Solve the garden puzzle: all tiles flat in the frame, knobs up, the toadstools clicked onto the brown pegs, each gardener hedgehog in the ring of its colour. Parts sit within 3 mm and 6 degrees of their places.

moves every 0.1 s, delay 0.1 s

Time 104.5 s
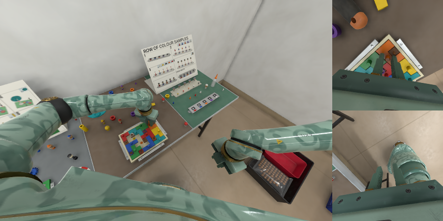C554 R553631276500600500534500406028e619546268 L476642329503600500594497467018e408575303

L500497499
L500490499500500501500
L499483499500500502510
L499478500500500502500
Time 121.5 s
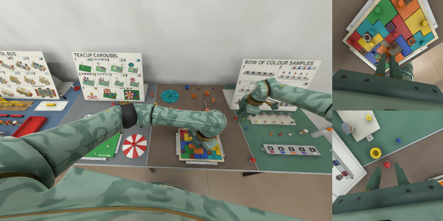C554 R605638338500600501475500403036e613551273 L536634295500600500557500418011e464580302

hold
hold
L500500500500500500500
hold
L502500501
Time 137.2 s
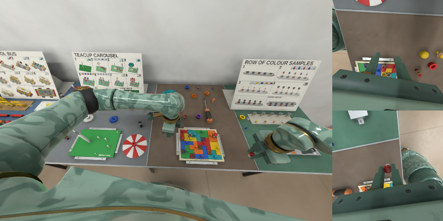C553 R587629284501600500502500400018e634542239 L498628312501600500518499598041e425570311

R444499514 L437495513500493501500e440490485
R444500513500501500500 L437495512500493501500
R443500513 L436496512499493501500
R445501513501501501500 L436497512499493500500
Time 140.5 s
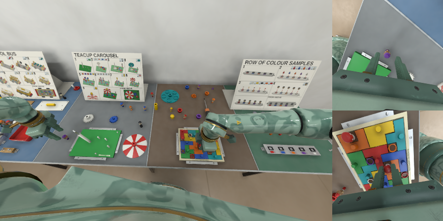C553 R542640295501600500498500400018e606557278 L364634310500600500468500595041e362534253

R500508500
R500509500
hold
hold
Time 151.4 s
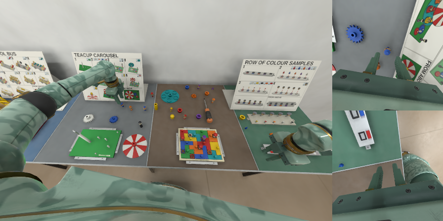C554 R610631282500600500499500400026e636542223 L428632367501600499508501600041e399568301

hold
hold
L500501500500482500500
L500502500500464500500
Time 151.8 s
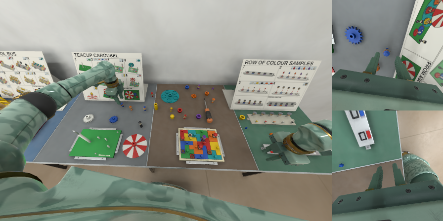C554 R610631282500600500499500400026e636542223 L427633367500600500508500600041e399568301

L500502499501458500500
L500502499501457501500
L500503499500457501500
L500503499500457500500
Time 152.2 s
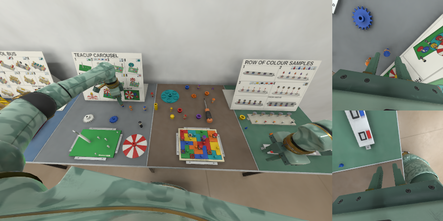C554 R610631282500600500499500400026e636542223 L427634367500600500444500583041e399568302

L500502499501457500500
L500502499501458500500
L500502499500458500500
L500504499500458501500
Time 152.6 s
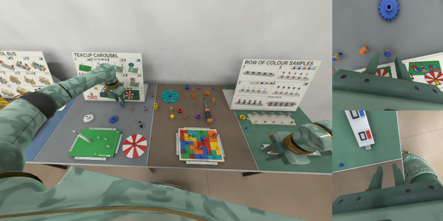C554 R610631282500600500499500400026e636542223 L427635367500600500408500540041e399568301

L500508499500466501500
L500513499500477500500
L500514499501488500500
L499513499501496500489
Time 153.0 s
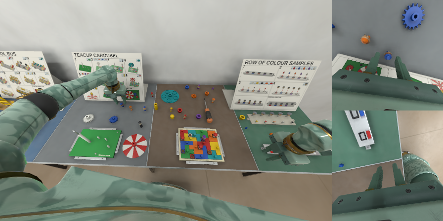C554 R610631282500600500499500400026e636542223 L427639367500600500400500490041e400569302

L499507500
L500502500
hold
L500500499500501500471
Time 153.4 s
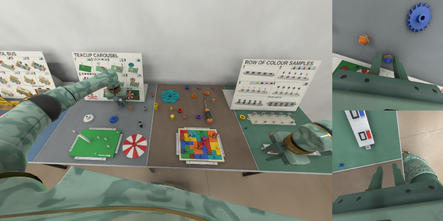C554 R610631282500600500499500400026e636542223 L427643367500600500401500487030e401570301

hold
hold
hold
L500498500
L500488500
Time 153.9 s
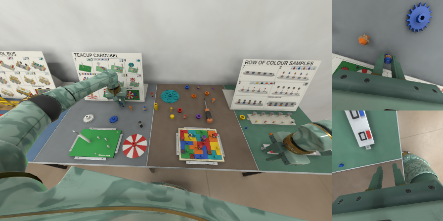C554 R610631282500600500499500400026e636542223 L427642367500600500401500488019e401570301

L502476498500502500500
L509467492500512500500
L519464485499524500500
L530475476499534500500
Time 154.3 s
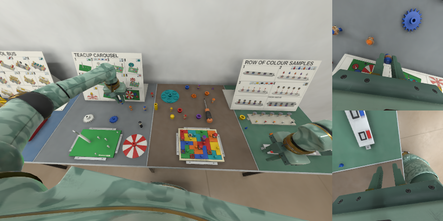C554 R610631282500600500499500400026e637542223 L430632364500600501400500500019e397567301

L538488470499539500500
L542497466498542500500
L543499465498543499500
L544500465499543499500
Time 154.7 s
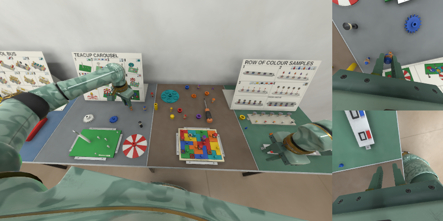C554 R610631282500600500499500400026e636542223 L447627351499600501417499556019e395566300

L544500465499542500500
L544500465499542500500
L543500466499543499500
L542500466499543499500
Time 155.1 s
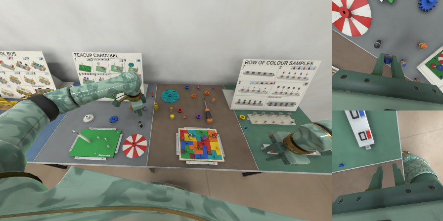C554 R610631282500600500499500400026e636542223 L466627336500600501468499595019e401570301

L543499466499542500500
L543499466499541500500
L543500466499541500500
L542500466500542500500
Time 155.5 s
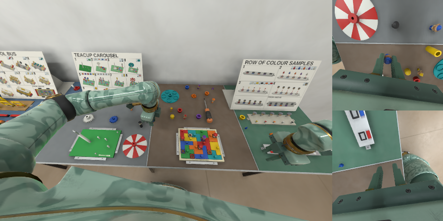C554 R610631282500600500499500400026e636542223 L487627319500600500539500592019e416575306

L542499466500542499500
L542499466499541499500e540512502
L543500466499541500500e543513499
L542501466499541500500
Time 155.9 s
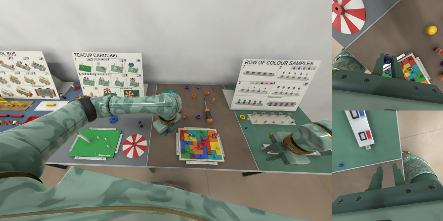C554 R610631282500600500499500400026e636542223 L503627306500600500582500558019e428578308

L541502467500541499500
L534508472500536499500
L526513478500530499500
L515517487500519499500e514518485
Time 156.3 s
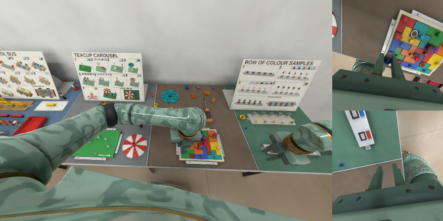C553 R610631282500600500499500400026e636542223 L519629293499600500600501503019e447583305

L505518495500508499500e503517487
L500512499500503500500e499509493
Le499503497
hold
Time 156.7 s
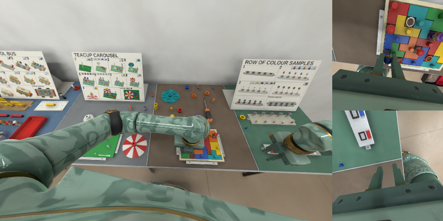C554 R610631282500600500499500400026e636542223 L522635291500600500599500489019e451589300

hold
hold
L498499501500499500500
L497500502
L498502501
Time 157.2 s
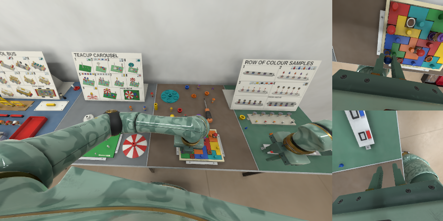C554 R610631282500600500499500400026e636542223 L521635291500600500600500490019e450589300

L499504500
L500505500
L500505500
L500505499
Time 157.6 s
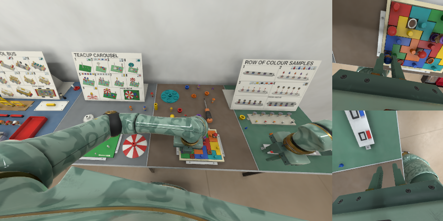C554 R610631282500600500499500400026e636542223 L521637291500600500600500490019e450590299

L500505499
L500504499
L500502500
hold
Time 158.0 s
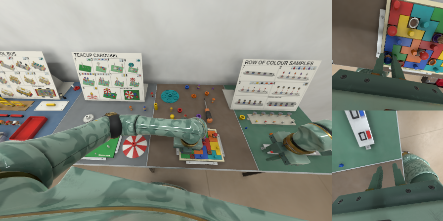C554 R610631282500600500499500400026e636542223 L521639291500600500600500490019e450591298

hold
L499500500500500500510
L499500499500500500509
hold
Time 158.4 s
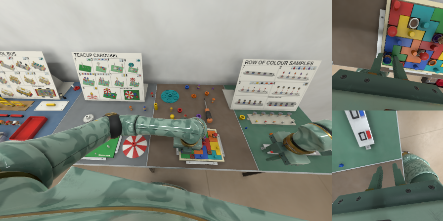C554 R610631282500600500499500400026e636542223 L521639291500600500600500490029e449591298

L500499500
hold
L500493500
L500486500500500499500
L500481500
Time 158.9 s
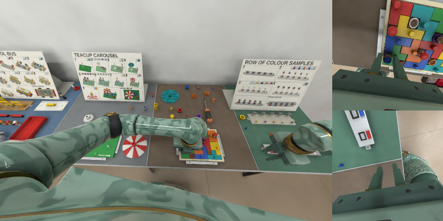C554 R610631282500600500499500400026e636542223 L521637291500600500600500490028e449589300

L500480500
L500483500
L500489500
L500495500
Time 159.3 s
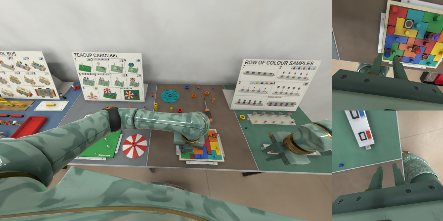C554 R610631282500600500499500400026e636542223 L521630291501600500600499491028e450585303

hold
hold
hold
B500500495
B499499484
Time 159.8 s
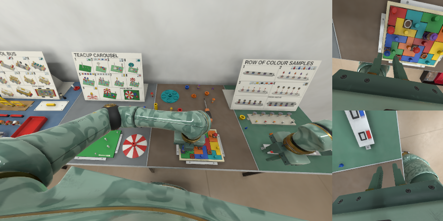C554 R610631282500600500499500400026e636542223 L521629291501600500600500490028e450584303

L500499499 B499497471
B498496458
B498496447
B497496438
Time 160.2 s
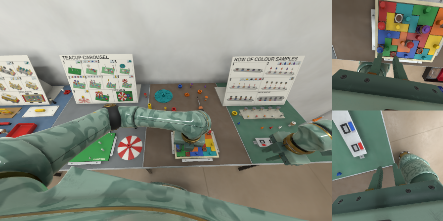C554 R610631282500600500499500400026e637542220 L521629291500600500600500490028e452584304

B497495431
B497494427
B497494426
B496494427
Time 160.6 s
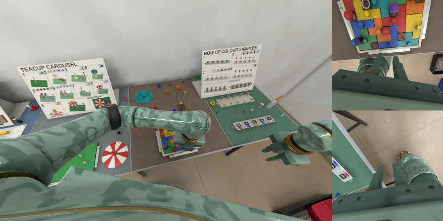C554 R610631282500600500499500400026e637542219 L521629291500600500600500490028e453584305

B496495431
B497495436
B498496446
B498497457
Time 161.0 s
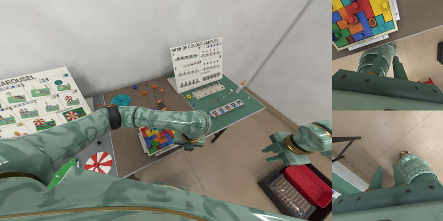C553 R610631282500600500499500400026e636542223 L521629291500600500600500490028e450584304

B499497470
B500498483
hold
hold
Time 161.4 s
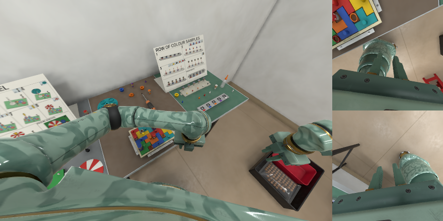C553 R610631282500600500499500400026e636542223 L521629291500600500600500490028e450584304

hold
hold
hold
L489500504500499500512
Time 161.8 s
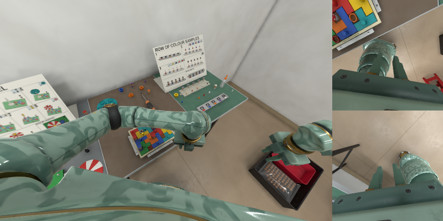C553 R610631282500600500499500400026e636542223 L521629291500600500600500490028e450584304

L476500509
L463500514500498501500
L454500517500498501500e454499501
L449500519499498500500e447499496
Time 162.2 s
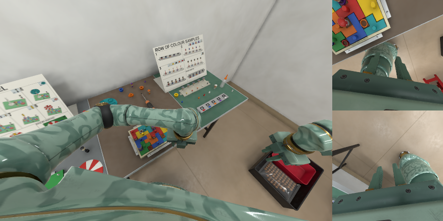C554 R610631282500600500499500400026e636542223 L509629296500600501600500493040e435584305

L445500521499497500500e444496492
L444500521500497500500e444494489
L444501521500497501500e446492485
L444501522500497501500
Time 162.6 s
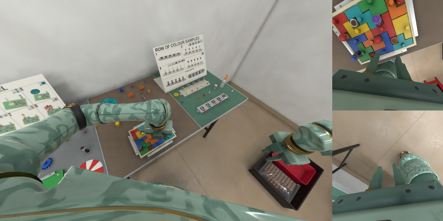C554 R610631282500600500499500400026e636542223 L489629304501600500600499496040e416582302

L444500522500497501500
L444501521499497501500
L443500521499497500500
L444500521500497500500
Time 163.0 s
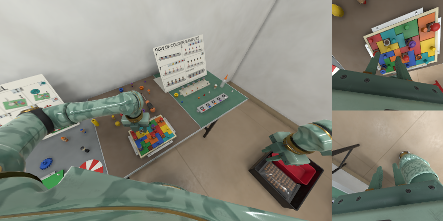C554 R610631282500600500499500400026e636542223 L464630314500600500600500501040e395576293

L444500521500497500500
L444500521500497500500
L444500522500497501500
L445500522500497501500
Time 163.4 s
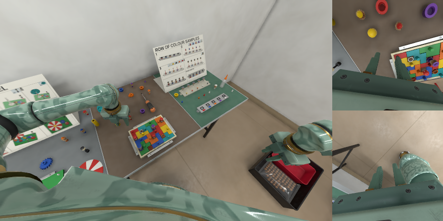C554 R610631282500600500499500400026e636542223 L437630325500600499600500506040e378566281

L445500521501497500500
L444500521501497500500
L444500521500497500500
L444500521500497500500
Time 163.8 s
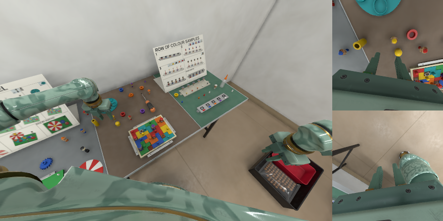C553 R610631282500600500499500400026e636542223 L412630335500600500599500510040e372559275

L445500521500497500500
L447500521501497501500
L450500520501497501500
L456501517
